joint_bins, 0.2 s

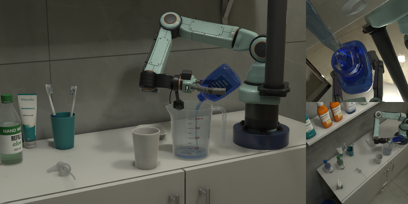R joints 2 74 46 107 -67 87 125, 93 189 204, -99 -12 -6, 10 -96 24, 44. Camera -149 1534 477, 30 -93 -23, -95 -31 -1

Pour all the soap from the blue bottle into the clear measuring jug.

139 148 141 127 129 129 137 96
